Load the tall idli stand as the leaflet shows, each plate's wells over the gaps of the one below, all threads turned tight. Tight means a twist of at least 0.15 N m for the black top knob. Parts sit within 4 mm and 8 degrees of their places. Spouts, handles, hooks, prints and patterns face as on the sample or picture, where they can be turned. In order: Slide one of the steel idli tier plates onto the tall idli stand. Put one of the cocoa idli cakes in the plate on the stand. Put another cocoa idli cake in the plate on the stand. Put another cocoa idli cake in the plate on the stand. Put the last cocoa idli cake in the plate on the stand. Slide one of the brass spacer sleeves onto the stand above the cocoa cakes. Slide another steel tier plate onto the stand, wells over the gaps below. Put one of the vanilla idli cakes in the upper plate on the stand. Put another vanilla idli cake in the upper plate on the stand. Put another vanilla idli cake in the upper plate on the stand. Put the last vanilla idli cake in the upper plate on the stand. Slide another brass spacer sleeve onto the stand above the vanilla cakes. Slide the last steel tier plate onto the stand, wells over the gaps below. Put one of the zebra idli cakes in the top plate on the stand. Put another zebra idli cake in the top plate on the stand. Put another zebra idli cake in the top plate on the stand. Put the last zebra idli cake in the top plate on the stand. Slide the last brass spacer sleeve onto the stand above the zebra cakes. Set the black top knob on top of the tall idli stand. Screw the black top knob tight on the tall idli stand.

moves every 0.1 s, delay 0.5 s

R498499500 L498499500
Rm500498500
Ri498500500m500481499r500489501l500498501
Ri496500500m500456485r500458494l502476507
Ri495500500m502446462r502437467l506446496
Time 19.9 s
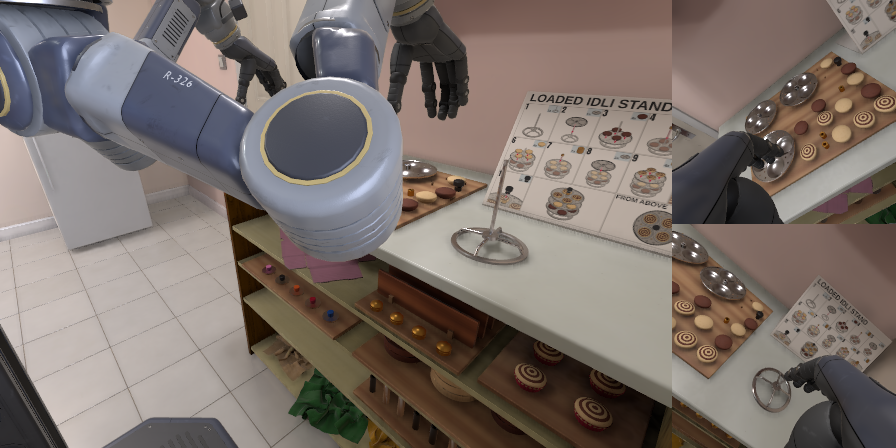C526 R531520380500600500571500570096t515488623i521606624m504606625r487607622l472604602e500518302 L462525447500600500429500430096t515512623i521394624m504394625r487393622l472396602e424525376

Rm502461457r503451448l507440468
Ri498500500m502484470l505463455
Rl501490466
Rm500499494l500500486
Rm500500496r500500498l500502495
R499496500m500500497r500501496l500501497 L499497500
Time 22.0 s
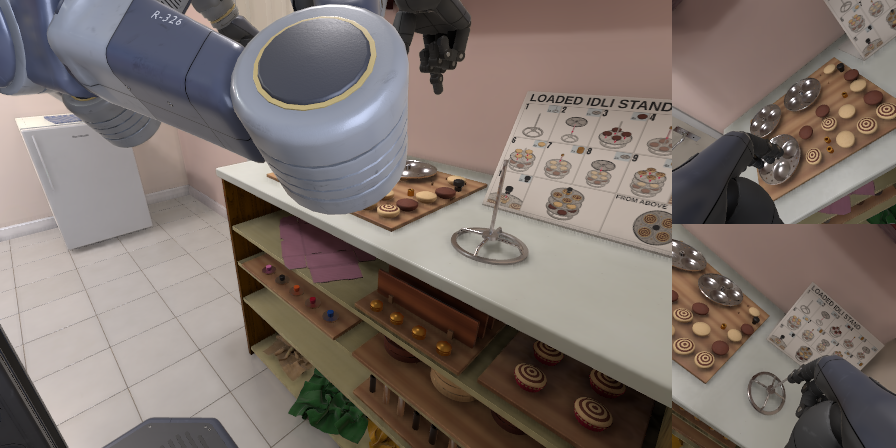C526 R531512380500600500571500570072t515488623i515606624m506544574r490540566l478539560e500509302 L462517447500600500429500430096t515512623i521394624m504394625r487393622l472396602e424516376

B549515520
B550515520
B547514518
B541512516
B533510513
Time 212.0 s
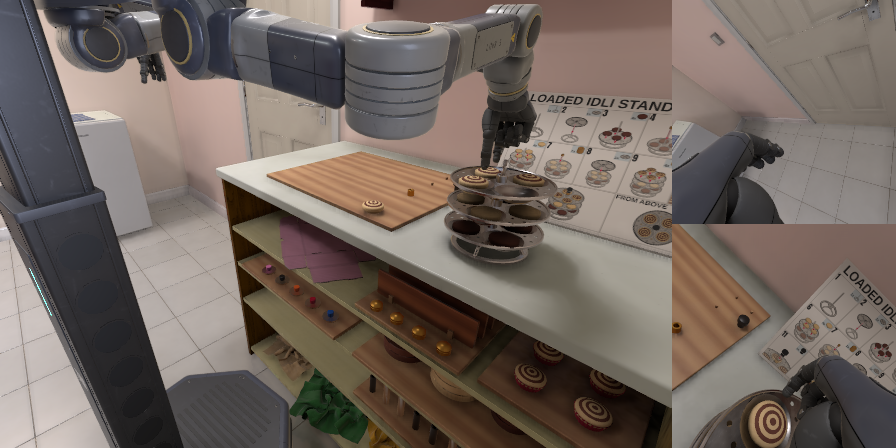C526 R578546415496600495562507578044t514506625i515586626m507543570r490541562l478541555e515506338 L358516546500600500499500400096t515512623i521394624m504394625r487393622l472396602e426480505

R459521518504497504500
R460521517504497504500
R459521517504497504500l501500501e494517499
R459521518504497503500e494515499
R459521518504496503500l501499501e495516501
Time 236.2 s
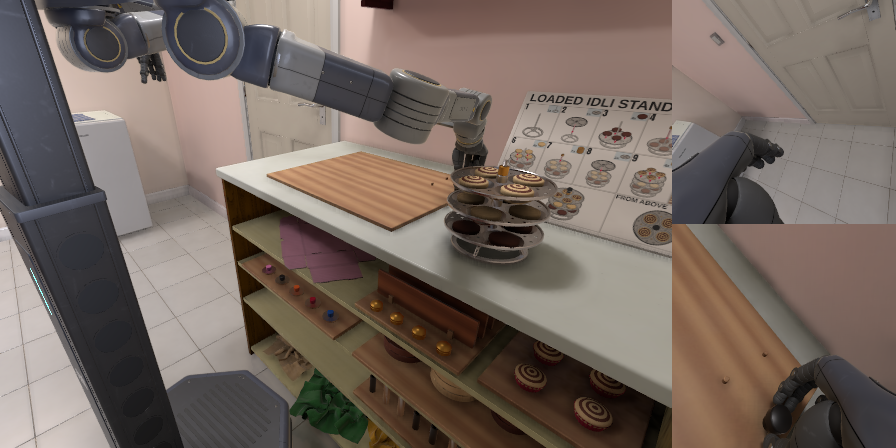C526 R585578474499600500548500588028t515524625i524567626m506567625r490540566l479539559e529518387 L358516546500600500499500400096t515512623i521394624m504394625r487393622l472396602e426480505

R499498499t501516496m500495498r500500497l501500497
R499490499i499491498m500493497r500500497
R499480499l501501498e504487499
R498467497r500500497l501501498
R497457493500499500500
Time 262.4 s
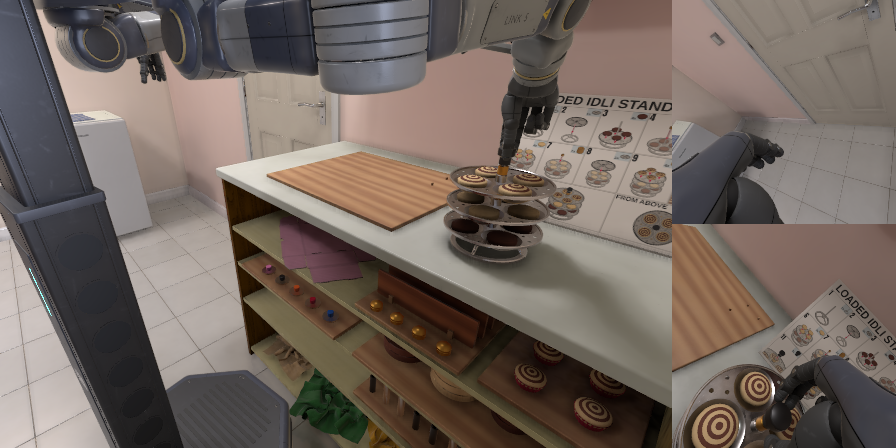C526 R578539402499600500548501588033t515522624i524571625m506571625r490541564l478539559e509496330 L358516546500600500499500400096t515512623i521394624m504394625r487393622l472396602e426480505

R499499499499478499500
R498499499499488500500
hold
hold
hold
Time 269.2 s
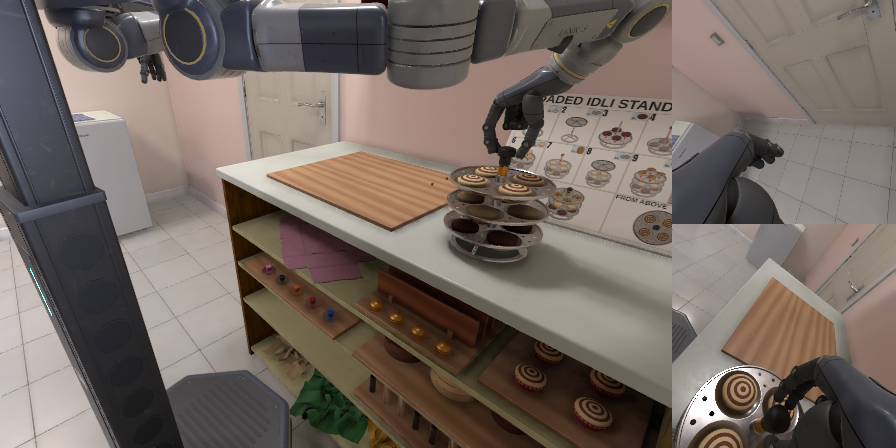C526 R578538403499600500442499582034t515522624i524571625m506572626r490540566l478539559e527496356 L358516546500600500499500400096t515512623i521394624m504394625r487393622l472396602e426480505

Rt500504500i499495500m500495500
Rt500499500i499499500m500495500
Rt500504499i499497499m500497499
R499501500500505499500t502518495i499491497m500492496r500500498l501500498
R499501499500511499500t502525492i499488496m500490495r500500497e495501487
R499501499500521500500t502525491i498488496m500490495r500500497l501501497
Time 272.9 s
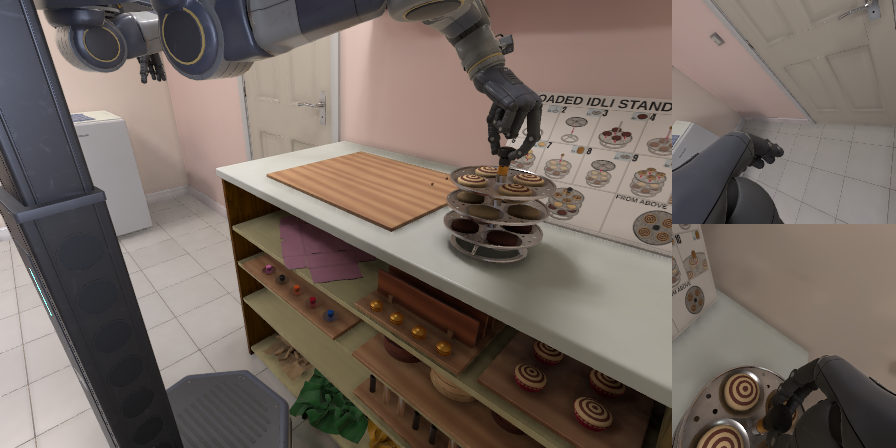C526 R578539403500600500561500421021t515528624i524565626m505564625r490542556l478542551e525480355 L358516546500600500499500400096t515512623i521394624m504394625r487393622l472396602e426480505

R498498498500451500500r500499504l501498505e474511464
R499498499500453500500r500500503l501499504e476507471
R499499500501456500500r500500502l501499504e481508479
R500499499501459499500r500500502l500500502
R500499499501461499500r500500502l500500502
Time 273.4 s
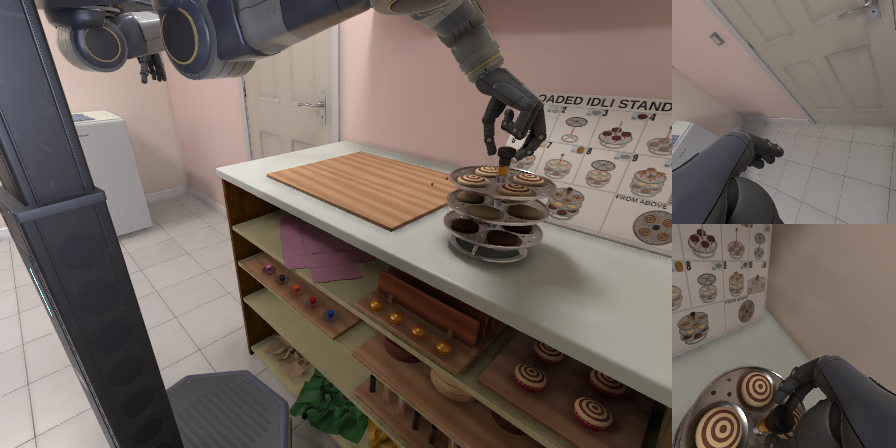C526 R578539403500600500592500460032t514523624i524570626m505570625r490542557l478541552e518479343 L358516546500600500499500400096t515512623i521394624m504394625r487393622l472396602e426480505

R499499499500461500500r500500502l500500501
R499500499500460500500r500500502e506522504 Le500501500
R499500499500457500500
R499499500500453500500e519518519
R499499500500450499500
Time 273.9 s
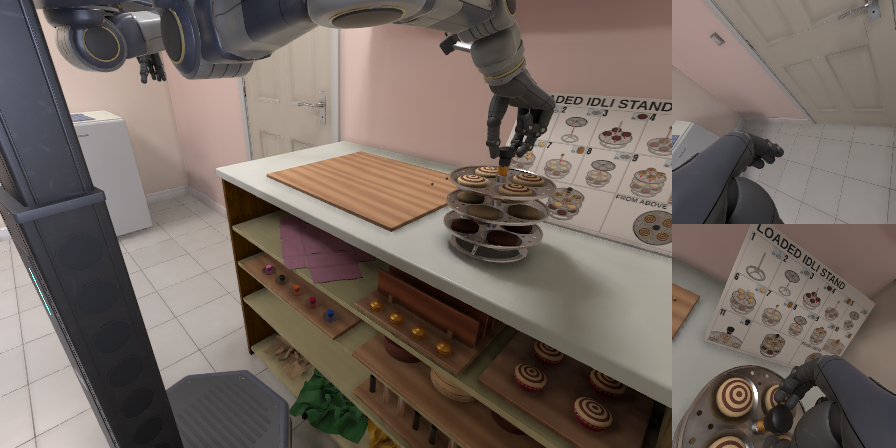C526 R578539403500600500590500544034t514522624i524571626m506572625r490540563l479539559e506485329 L358516546500600500499500400096t515512623i521394624m504394625r487393622l472396602e426480505

R499499500500448499500e530504537
R499499500500450500500
R499498500500457500500
R498499500500467499500
R498499499499478499500
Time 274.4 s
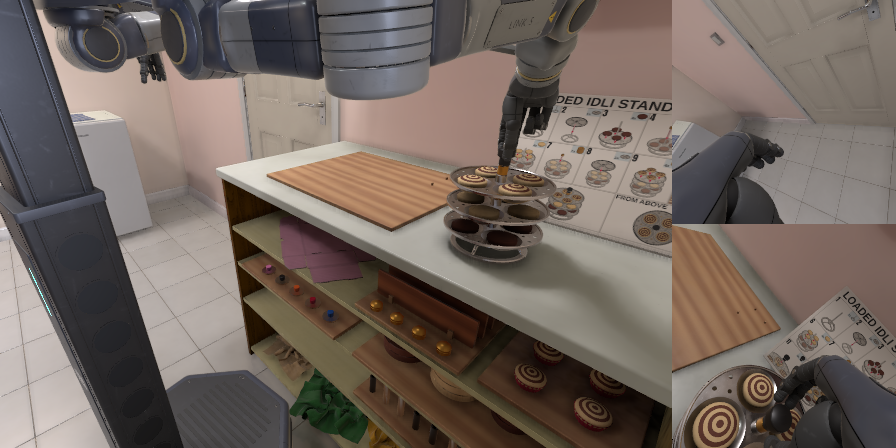C526 R578539402499600500532500595034t514522624i524571626m506572625r490540566l479539560e511498332 L358516546500600500499500400096t515512623i521394624m504394625r487393622l472396602e426480505

R498498498499487500500
Re504493508
hold
hold
hold
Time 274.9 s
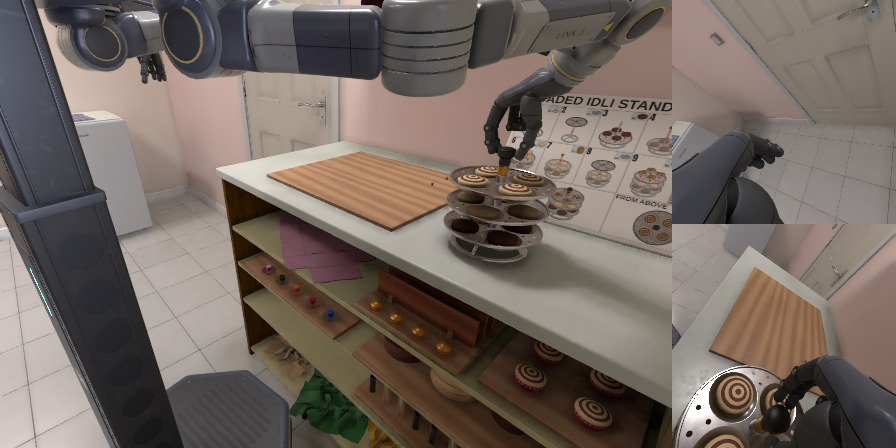C526 R579539403500600501451499587034t514522624i524571626m506572625r490540566l479539560e525498352 L358516546500600500499500400096t515512623i521394624m504394625r487393622l472396602e426480505

R499500501t501504501i500494500m500495500
hold
R498500500t500504500i500494500m500495500
R498500500t500505500i500494500m500495500
Rt500501500i500499500m500495500
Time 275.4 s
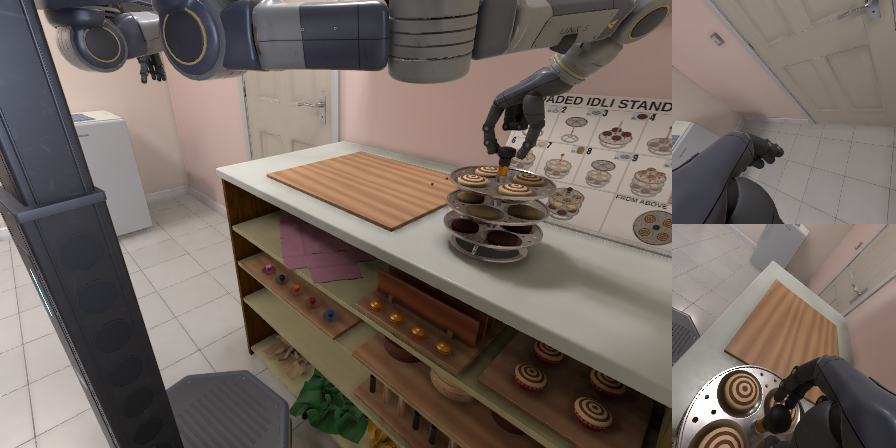C526 R578539402499600500442500581034t514522624i524571626m506572625r490540566l479539560e527495356 L358516546500600500499500400096t515512623i521394624m504394625r487393622l472396602e426480505

Rm500495500
R499500499500505500500t501509498i499494498m500497499
R499501499500511500500t502521494i498487496m500493496r500500498l500500498
R499502499500521500500t502527491i498485496m500490495r500500497l501500497
R499501499500531499500t503527491m499489495
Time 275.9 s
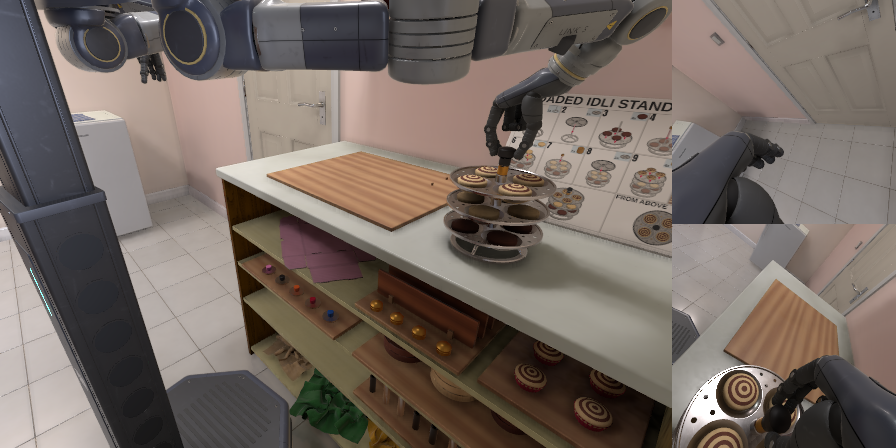C526 R578539403499600500442500581024t515526625i524565626m506565626r490540566l479539560e527496356 L358516546500600500499500400096t515512623i521394624m504394625r487393622l472396602e426480505

R499501499500542499500t505529489i497484494m499488494r500500497l501501497e475507459
R499501499500550500500t506532488i496482494m499486494r500500497
R498501499500552500500t506533486i496482493l500500498e468495461
R499501500500552500500r499500497l500500498e473480470
R499501500501547500500i497481493l500500498e479469480
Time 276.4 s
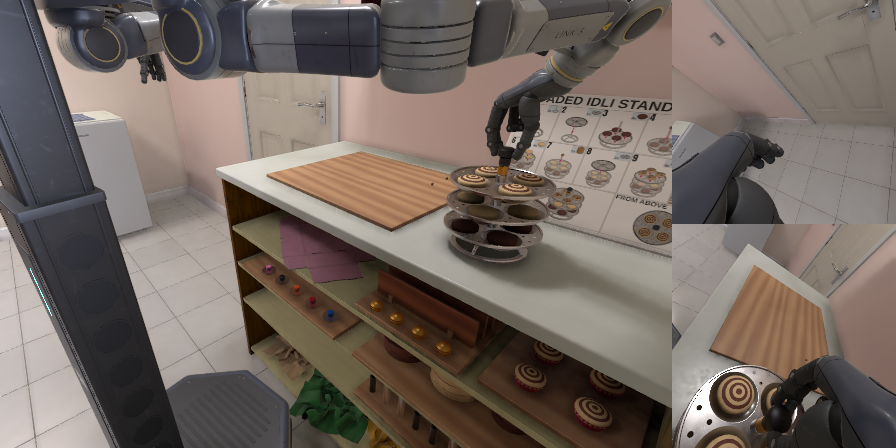C526 R578539403499600500457500590021t514527624i524564626m506563625r490540564l479539558e525497351 L358516546500600500499500400096t515512623i521394624m504394625r487393622l472396602e426480505

R498501500501541499500
R498501500500539500500r500501498l500501498
R499501501500538500500
R498501501499537500500e505474511
R498501501499538500500t508533486r500501499l500501499e513499512
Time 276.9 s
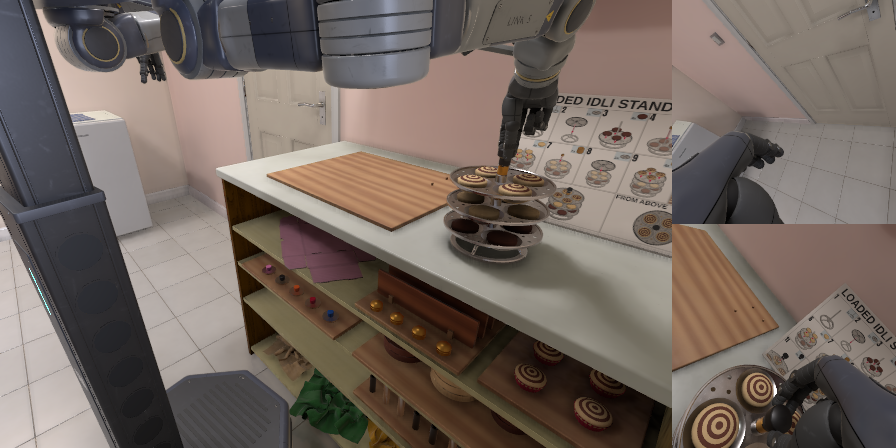C526 R578539403499600500551501586020t513528624i523564626m505563625r490540559l479540554e510495331 L358516546500600500499500400096t515512623i521394624m504394625r487393622l472396602e426480505

R498501501500544501500e522510519
R498501501500550501500
R498501501499553500500t507533487m500486493r500502499
R499501501499552500500e531495546
R499501502499545501500
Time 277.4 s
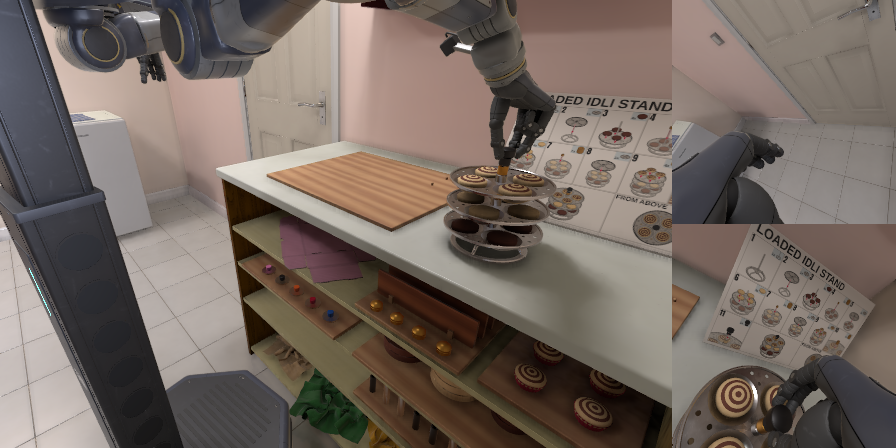C526 R578539403500600500595500531020t513528624i523564626m505563625r490541557l478541552e506478330 L358516546500600500499500400096t515512623i521394624m504394625r487393622l472396602e426480505

R498501502499536501500
R499500501499525501500e512501524
R499499501500515501500
R499499501500507500500
hold
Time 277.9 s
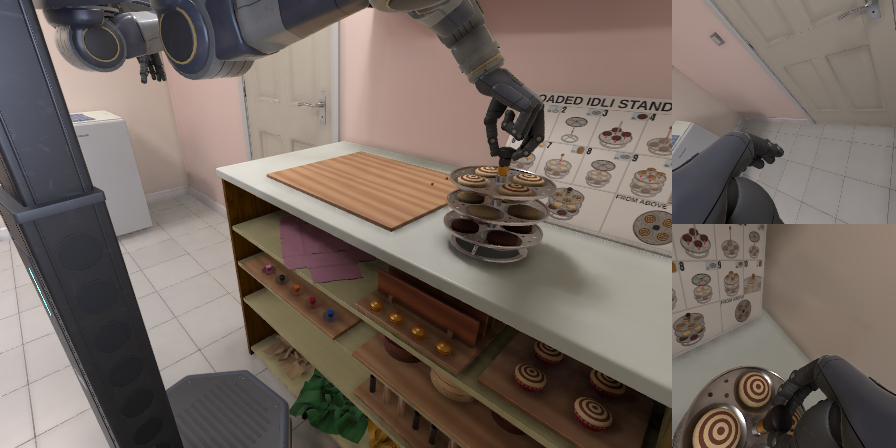C526 R578539402501600501582500442020t513528624i523564626m505563625r490543556l478542551e519478345 L358516546500600500499500400096t515512623i521394624m504394625r487393622l472396602e426480505

hold
R499499500500498501500t506524492i499486496m500490496
R499499500500495501500t502507499i500496499m500497499
R499499501500491501500t500499500i499501500m500501500
R499500501500486500500t499498500i499502500m500502500
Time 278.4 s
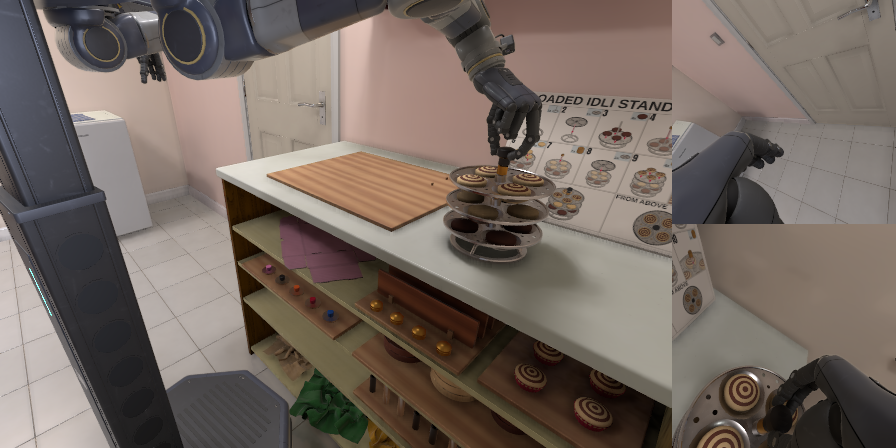C526 R578539403501600500558500419020t513528624i523564626m505563625r490543556l478542551e525479356 L358516546500600500499500400096t515512623i521394624m504394625r487393622l472396602e426480505

R499500500500478500500t499497500i499503500m500503500
R499499500500469500500t500496500i500504500m500504500e486497475
R498499499500459500500t501495500i500506500m500507500r500499502l500499501
R498498498500452500500t502498500i500504499m501505500r500498506l501498505e474503462
R498499498500451500500m501502500r500498504l500498504
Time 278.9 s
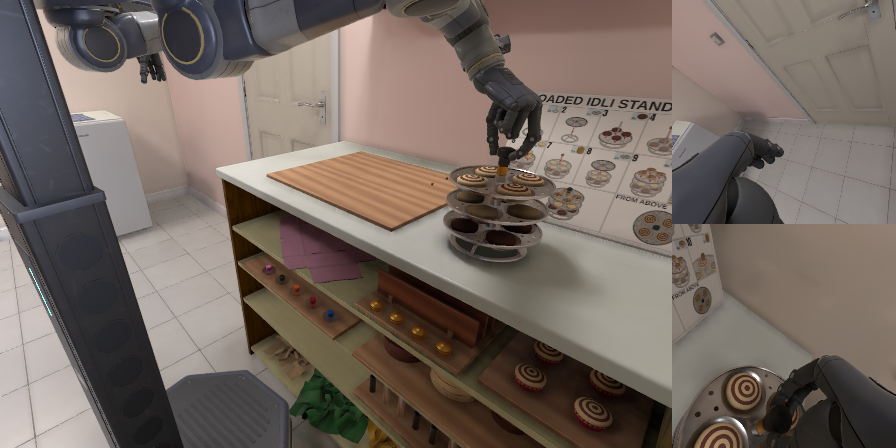C526 R578539403500600500564500423023t513526624i524565626m505564625r490543556l478542551e524479354 L358516546500600500499500400096t515512623i521394624m504394625r487393622l472396602e426480505

R499498499500453500500r500498506l500500504e476510470
R499499499501456500500i501500500r500499505l500499504e481511478
R500499499501459500500l501499504
R500499499501461500500
R499499499500461500500r500500501e500527497
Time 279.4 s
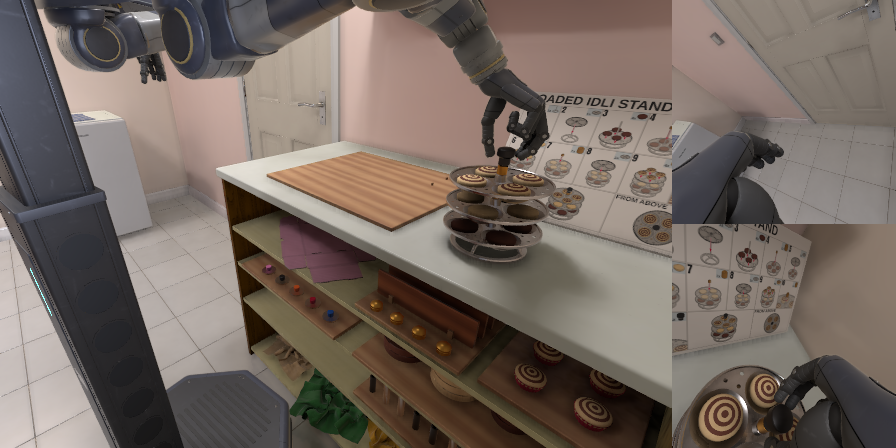C526 R578539403499600500599500487035t514521624i523571625m506572625r490541560l479540554e515479339 L358516546500600500499500400096t515512623i521394624m504394625r487393622l472396602e426480505

R499499499500460499500e505523503
R499499500500457499500e512522510
R499499500500453500500
R499500500500450500500e527512529
R499499500500448500500
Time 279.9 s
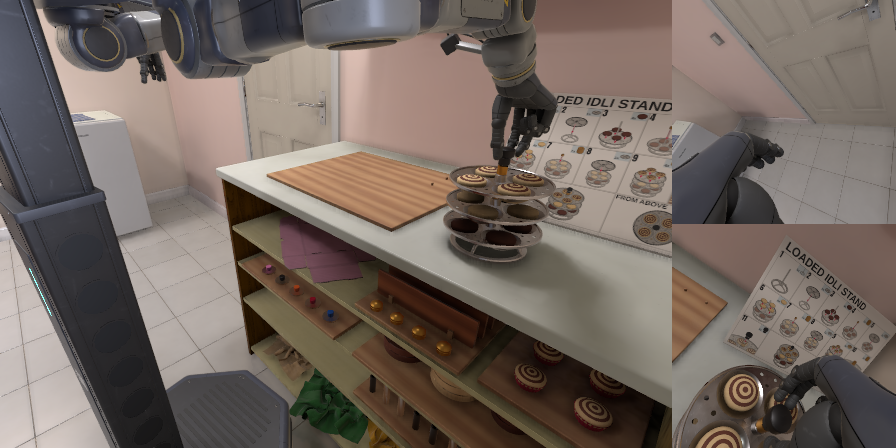C526 R578539403499600500579501562035t514522624i524572625m506571625r490540565l479539559e506488328 L358516546500600500499500400096t515512623i521394624m504394625r487393622l472396602e426480505

R499498500500450499500
R498499500500457499500e527493542
R498499499500467500500
R498499498499478500500
R498499499499487499500
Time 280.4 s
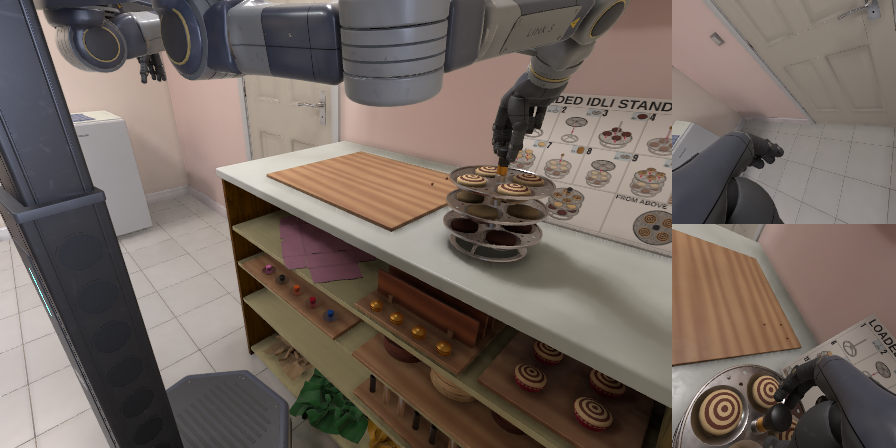C526 R578539403499600500504500600035t514522624i524572625m506571625r490540566l479539559e514499335 L358516546500600500499500400096t515512623i521394624m504394625r487393622l472396602e426480505

hold
R499499499500499500500
hold
hold
Rt501505500i500496500m500496500
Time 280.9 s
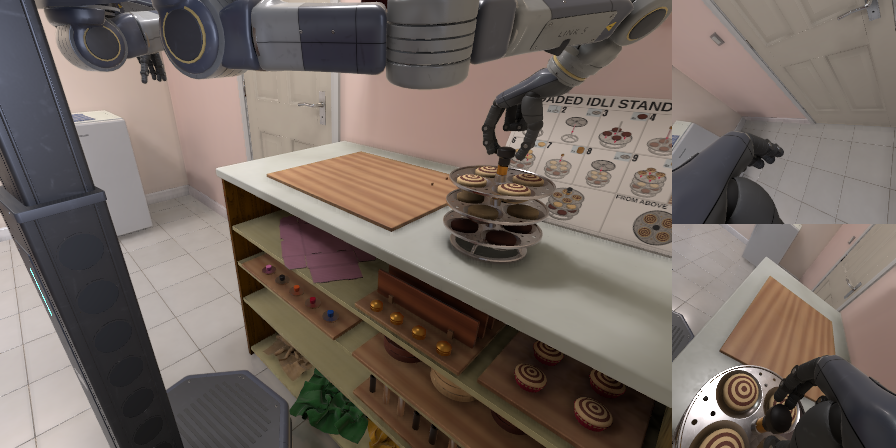C526 R578539403500600500444500583035t514522624i524572625m506571625r490540566l479539559e526497354 L358516546500600500499500400096t515512623i521394624m504394625r487393622l472396602e426480505

R498500501
Rt500505500i500496500m500496500
Rt500504500i500496500m500496500
Rt500499500i500496500m500496500
Ri500498500m500501500
Rt501513497i499495499m500495498r500500499l500500499
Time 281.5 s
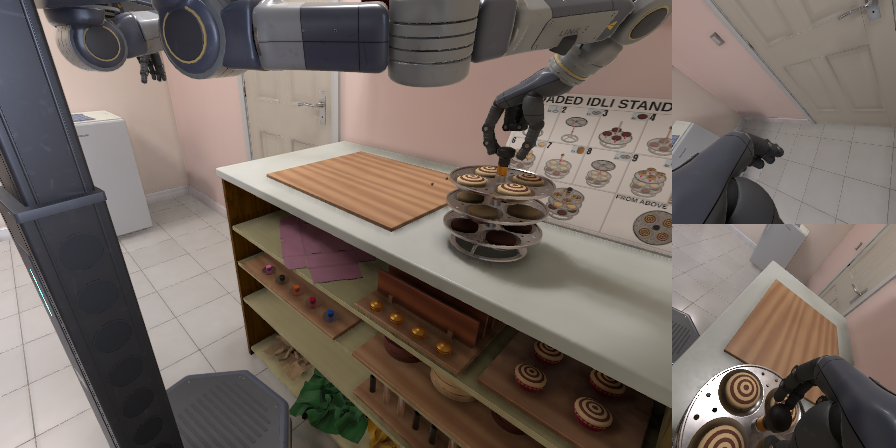C526 R578539403500600500441500581033t515523624i524571625m506570625r490540566l479539559e527496356 L358516546500600500499500400096t515512623i521394624m504394625r487393622l472396602e426480505

R499500499t502526492i498489497m499489496r500500497l500500498
R499502499500502500500t502526491i498488496m499489495l501500497
R498503500500504500500t502523492m500490496r500500497
R498504500500509500500t503526490i498486495m500487495r500500497l501501497
R499505500500513500500t504530489i498485495m500486495
R499505500500518500500t505532487i497484495m499485494r500500497l500500498e490504480
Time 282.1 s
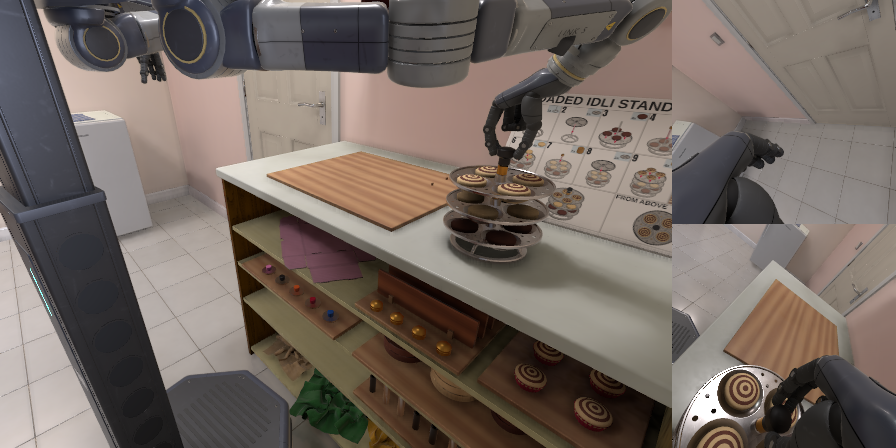C526 R578539403500600500442500581025t515525624i524566625m506566625r490540566l479539559e527496356 L358516546500600500499500400096t515512623i521394624m504394625r487393622l472396602e426480505

R499504500499523500500l500500498e487504476
R499505499499527500500t505533487i497485495r500501497l500500498e484505473
R499505499500528500500l500501498e482506473
R499505499501527500500e483505476
R499505500500525500500r499501499l500501499
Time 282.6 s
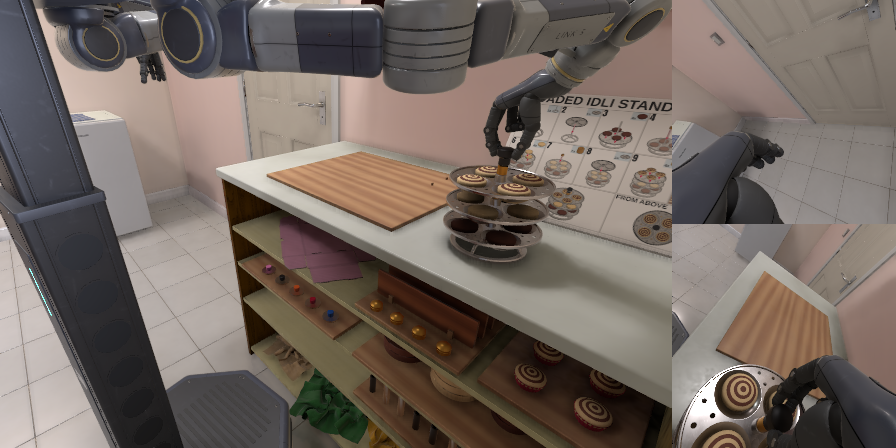C526 R578540403500600500450500586021t514529624i524564625m506565624r491540561l479539555e525498352 L358516546500600500499500400096t515512623i521394624m504394625r487393622l472396602e426480505

R499505500500521501500
R499505500500516501500
R499505500500511500500r500501499l500501499
R499505500500506500500
R499505500500503500500
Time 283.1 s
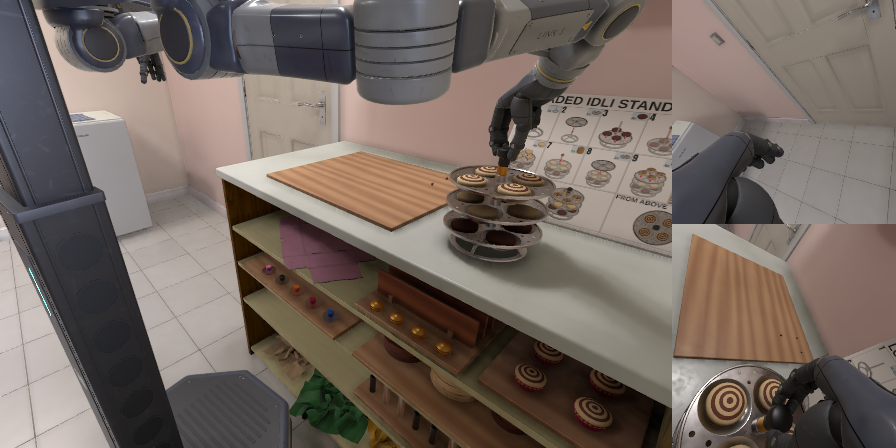C526 R578540403500600500497500600020t514529624i524564625m506564624r491541557l479540552e517499339 L358516546500600500499500400096t515512623i521394624m504394625r487393622l472396602e426480505

hold
hold
R499505500500501501500
R499505500500504501500
R499505500500508500500
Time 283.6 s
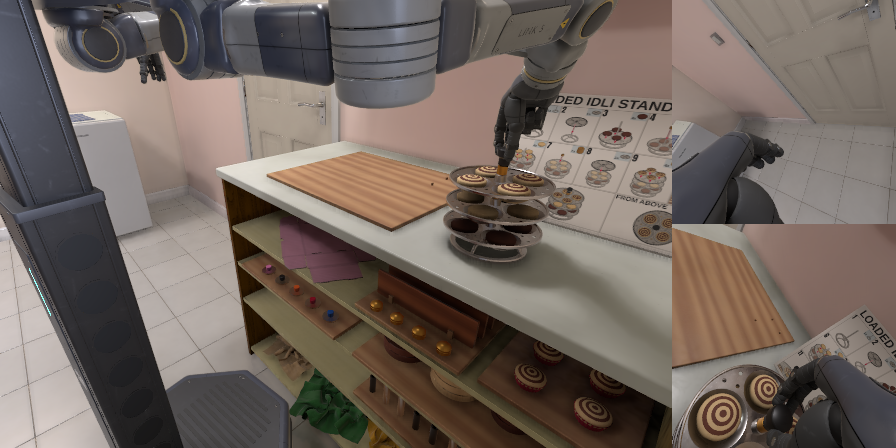C526 R578540403500600500524500597020t514529624i524564625m506564624r490542556l478542551e512499333 L358516546500600500499500400096t515512623i521394624m504394625r487393622l472396602e426480505

R499505500500512500500e495495494
R499505500499516500500
R499504500499520500500
R499505500500524501500
R499505499501525500500e492485493
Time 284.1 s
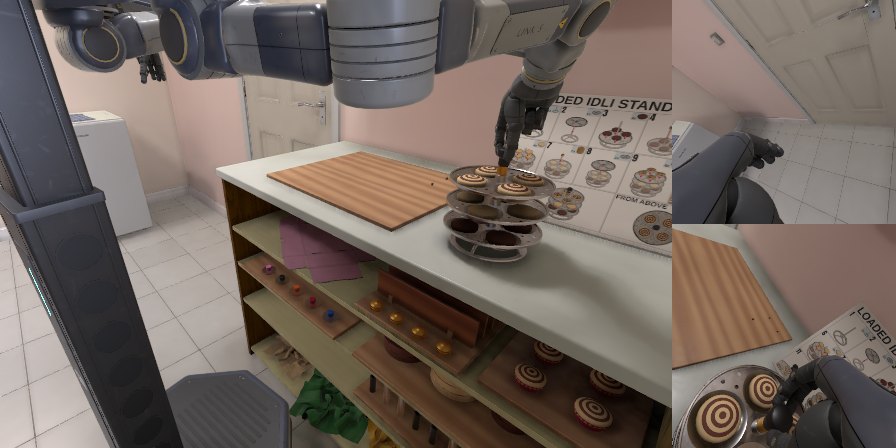C526 R578540403500600501527500596020t514529624i524564625m506564624r490542556l478542551e512499333 L358516546500600500499500400096t515512623i521394624m504394625r487393622l472396602e426480505

R499504499500524500500e494480496
R499505500500523500500e497479500
R499504500500519500500
R499504500500514501500
R499505500500510501500
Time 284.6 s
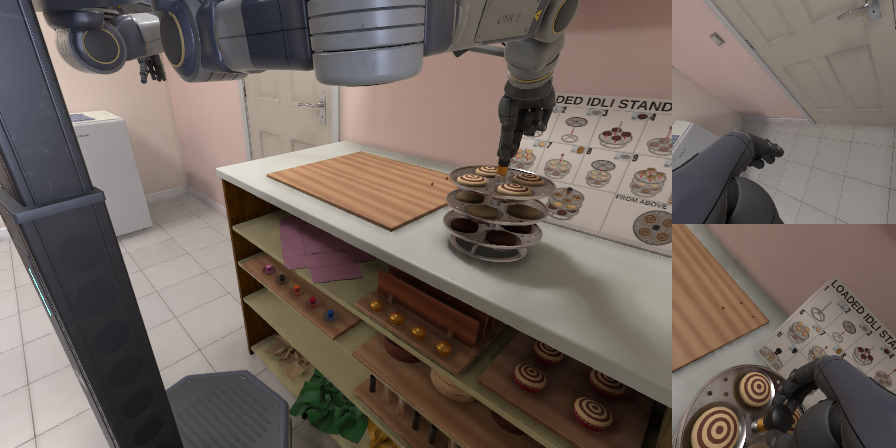C526 R578540403500600500557500582020t514529624i524564625m506564624r490542556l478542551e508494329 L358516546500600500499500400096t515512623i521394624m504394625r487393622l472396602e426481505

R499504499500506500500
hold
hold
R499504500500502501500
R499505500500504501500
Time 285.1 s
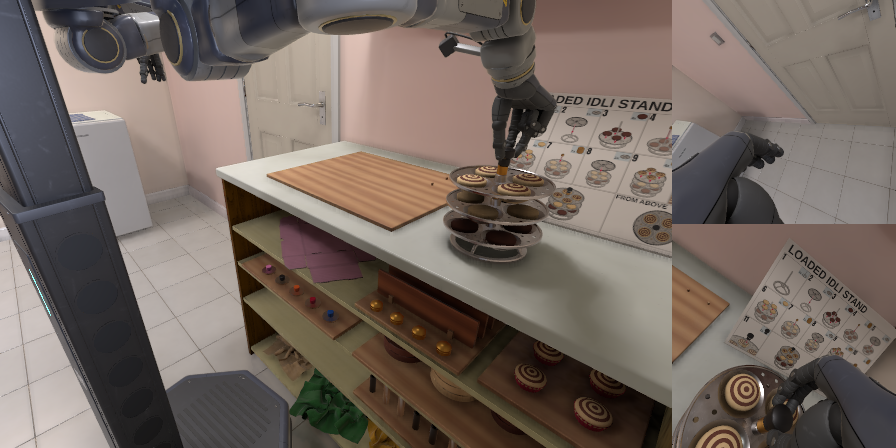C526 R578540403500600500583500556020t514529624i524564625m506564624r490542556l478542551e506484328 L358516546500600500499500400096t515512623i521394624m504394625r487393622l472396602e426481505

R499504500500508500500
R499504500499512500500
R499505500499516500500
R499504499500521500500
R499504499500524501500e510499509
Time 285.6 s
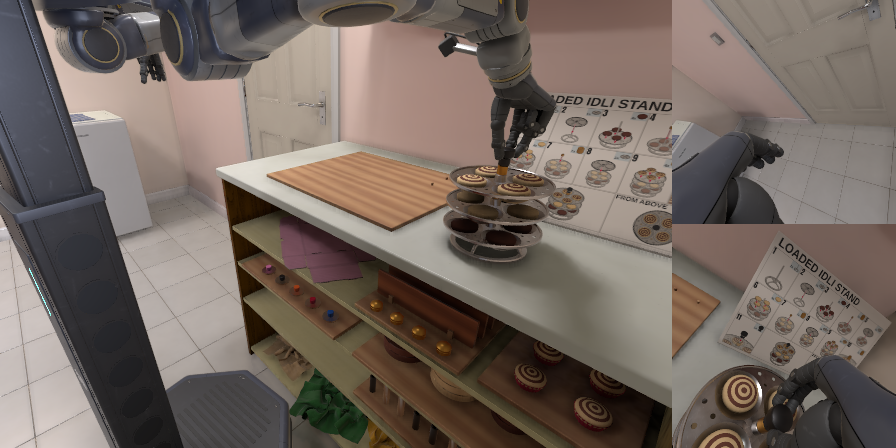C526 R578540403500600501586500550020t514529624i524564625m505564624r490542556l478542551e506483328 L358516546500600500499500400096t515512623i521394624m504394625r487393622l472396602e426480505

R499505500500525501500e513503511
R499505500500525500500e513499513
R499504499500523500500e513496516
R499504500500519501500e511496514
R499504500500514501500
